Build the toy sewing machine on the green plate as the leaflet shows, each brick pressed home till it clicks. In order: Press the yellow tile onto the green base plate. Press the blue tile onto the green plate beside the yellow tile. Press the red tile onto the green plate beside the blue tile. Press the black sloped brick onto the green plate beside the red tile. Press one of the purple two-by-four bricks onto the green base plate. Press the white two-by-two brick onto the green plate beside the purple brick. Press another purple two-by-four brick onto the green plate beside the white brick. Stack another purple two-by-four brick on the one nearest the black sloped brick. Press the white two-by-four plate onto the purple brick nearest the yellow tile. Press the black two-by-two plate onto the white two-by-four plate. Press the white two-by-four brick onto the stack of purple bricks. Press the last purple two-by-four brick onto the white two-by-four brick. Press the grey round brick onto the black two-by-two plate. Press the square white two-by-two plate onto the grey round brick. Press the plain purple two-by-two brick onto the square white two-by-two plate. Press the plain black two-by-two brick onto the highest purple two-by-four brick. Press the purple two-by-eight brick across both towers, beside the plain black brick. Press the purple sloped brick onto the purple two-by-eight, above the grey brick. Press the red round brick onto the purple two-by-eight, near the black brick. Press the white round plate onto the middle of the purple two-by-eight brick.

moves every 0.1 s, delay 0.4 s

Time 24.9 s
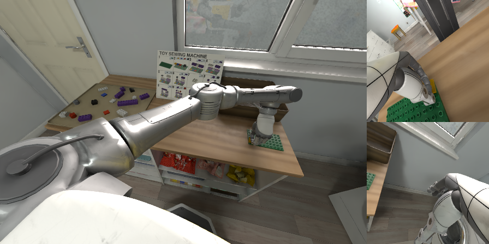C548 R652572276500600500563500578104t509490633i525612635m507613635r489613631e632502172 L590630336500600501523499597000t519456618i520443618m507453574r489456566e521564331 E524548

L498500499t499500503m500499497r500499497
L498497499
L498496499t499500501i500500501r500499499
L497493499t498504501i499497502m500500502r500500502
L497489498t497513502i498488503m500500506r500501506
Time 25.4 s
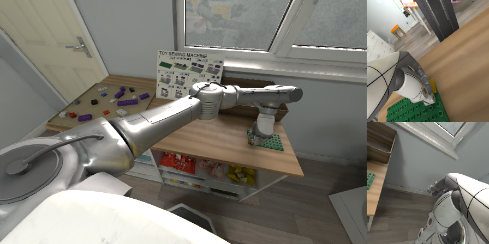C549 R652572276500600500563500578104t509490633i525612635m507613635r489613631e632502172 L590630335500600501523499597000t519456618i520443619m507453570r489456563e521563331 E524548

L497488499t497519502i497481503m500502509r500502509
L498489500499500499500t497517501i498484501m500502506
L498492500i499491500m500500506r500500505
hold
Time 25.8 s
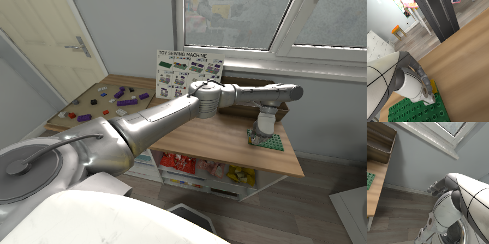C549 R652572276500600500563500578104t509490633i525612635m507613635r489613631e631502171 L589628335500600500523500597000t519457620i520441621m507452569r489455561e519563331 E524548

hold
hold
hold
L498502500500502500500
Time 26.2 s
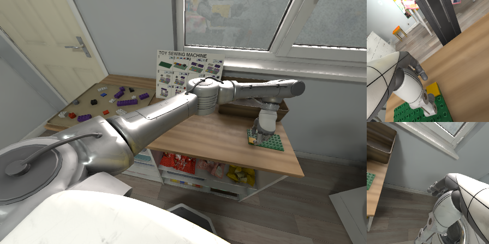C549 R652572276500600500563500578104t509490633i525612635m507613635r489613631e631502171 L589624335501600499523500597021t515476622i517422624m507454578r489457570e517561333 E524548

L498505500500504501500
L498507500500505501500e513499486
L498508499501504500500e514498489
L498507499501503500500e510499490
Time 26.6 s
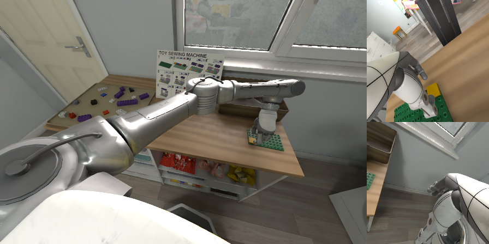C549 R652572276500600500563500578104t509490633i525612635m507613635r489613631e631502171 L589624335501600499523500597023t515477622i517422624m507453580r489456572e517561333 E524548

L498506499e508500491
hold
hold
L498499499
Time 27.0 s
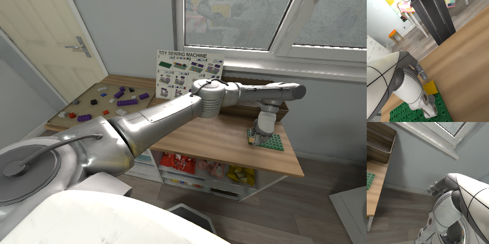C549 R652572276500600500563500578104t509490633i525612635m507613635r489613631e631502171 L589628335500600500529500596024t515477622i517422624m507453580r489456572e521561330 E524548

Lt500496500i500503500
Lt501495500i501505500
Lt501495500
Lt501495500i501505500
Lt501495500i500505500
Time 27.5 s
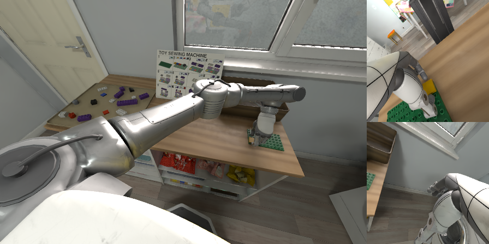C549 R652571276500600500563500578104t509490633i525612635m507613635r489613631e631502171 L589629335499600500530500595023t515477622i517422624m507453580r489456572e522561328 E524548

Lt501495500i500505500
Lt500499500i499500500
Lt500497499i500503499m500500499r500500499
Lt500495498i501505498m500500497r500500497
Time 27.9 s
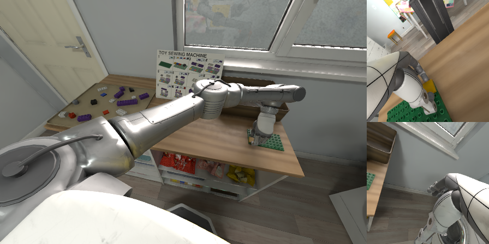C549 R652572276500600500563500578104t509490633i525612635m507613635r489613631e631502171 L589629335499600500530500595014t516471622i518428624m507453580r489456572e522561328 E524548

Lt500495498m500500496
Lt500494499i501506498r500500497
Lt500493499i501507498m500500497r500500497
Lt500492498m500500497r500500497
Lt500491497i501508497m500500497r500500497
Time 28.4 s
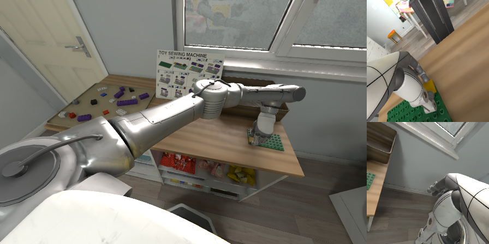C549 R652572276500600500563500578104t509490633i525612635m507613635r489613631e631502171 L589629335499600500530500595012t516470622i518429624m507453578r489456570e522561328 E524548

L498499499t501491497i502509496m500500497r500499497
L498497499
L498494499t500491498i501509497m500500497r500499497
L498493499
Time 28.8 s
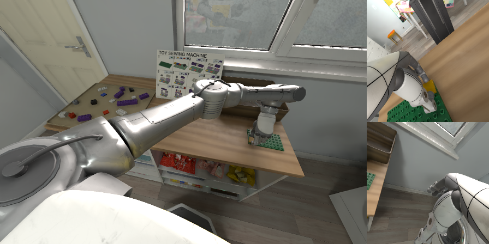C549 R652572276500600500563500578104t509490633i525612635m507613635r489613631e631502171 L589629335499600500530500595012t516470623i518429624m507453574r489456566e522561328 E524548

L498494498t501491498m500500497r500499498
Lt501491497m500499498r500499498
hold
hold
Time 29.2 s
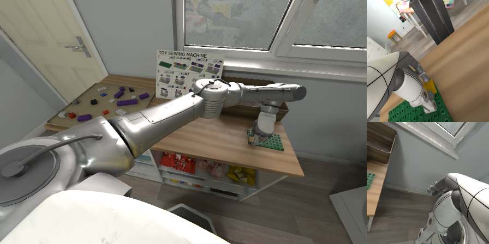C549 R652572276500600500563500578104t509490633i525612635m507613635r489613631e631502171 L589628335499600500530500595012t516470623i518429624m507453571r489455562e522560328 E524548

L497499499500496500500
L497500498500493500500
L497500498500492500500
L498500498500492499500
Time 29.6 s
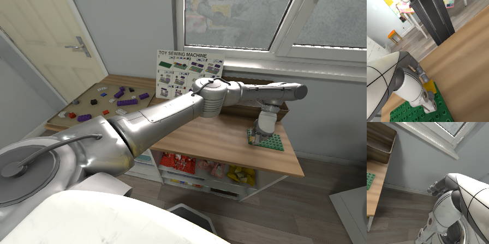C549 R652572276500600500563500578104t509490633i525612635m507613635r489613631e631502171 L589627335499600500530500595013t516470623i518429624m507452568r489454560e522560329 E524548

L498501499t501491497m500499499r500499500
L498503499t501491497
L499506499t501491497
L499507499500500500500t500493498i501507497
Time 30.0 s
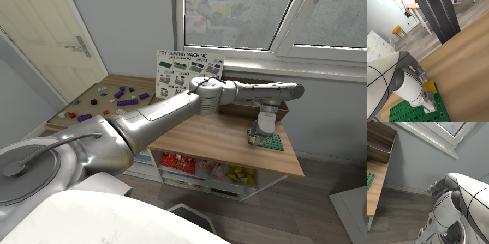C549 R652571276500600500563500578104t509490633i525612635m507613635r489613631e631502171 L589627335499600500521500598013t516470623i518429624m507452568r489454560e519560332 E524548

Lt500498499i500502499
L498502499t500500501i500499500
Lt500501500
hold
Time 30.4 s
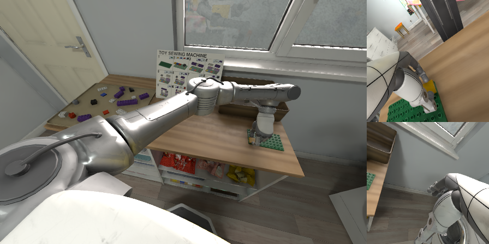C549 R652572276500600500563500578104t509490633i525612635m507613635r489613631e631502171 L589629335500600500518500598013t516470622i518429624m507451568r489453560e517561333 E524548

Lt500502500i500498500
Lt499504500i499496500
Li499495500
Lt499504501i499497501
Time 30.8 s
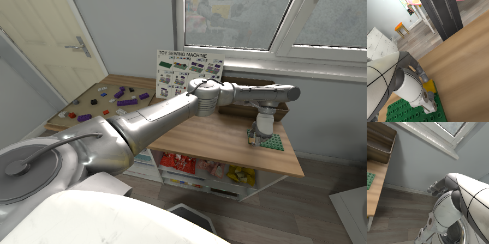C549 R652572276500600500563500578104t509490633i525612635m507613635r489613631e631502171 L589630335500600500518500598014t516471622i518429624m507451568r489453560e518562332 E524548

Lt499504501
Li500501500
L498498500
L498496500
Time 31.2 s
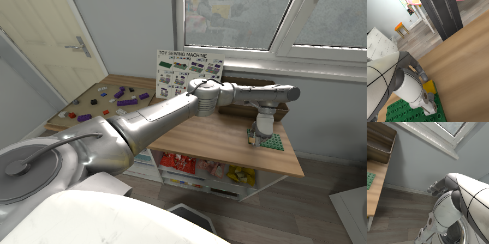C549 R652572276500600500563500578104t509490633i525612635m507613635r489613631e631502171 L589630335500600500518500598019t516473622i517424624m507451568r489453560e518562332 E524548

L498492499
L498489498t500498500i500502500m500502513r500503511
Lt501494500i501506500
Lt502490500i501509500r500502509
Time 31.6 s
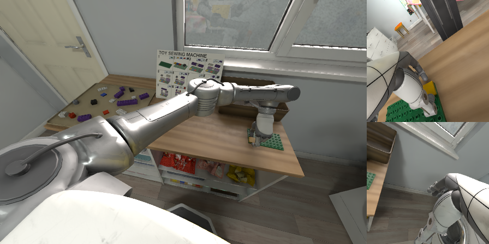C549 R652572276500600500563500578104t509490633i525612635m507613635r489613631e631502171 L589630335500600500518500598022t515476623i517425624m507451568r489453560e518562333 E524548

Lt502489500i501506500
L498499500500500499500t501494500i501506500
L498500499t501495500
L498502499t500496499i500504499m500500499
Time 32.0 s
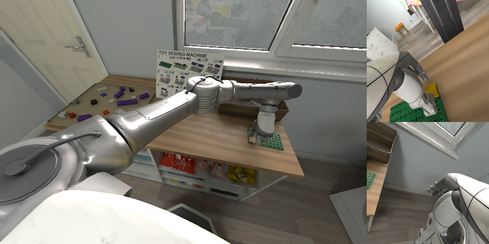C549 R652571276500600500563500578104t509490633i525612635m507613635r489613631e631502171 L589627335500600500518500598016t516473623i518428624m507453579r489456570e517560334 E524548

L499505499t501498500i500501500m499500500
L499507499e508501493
L498508499
L498508499
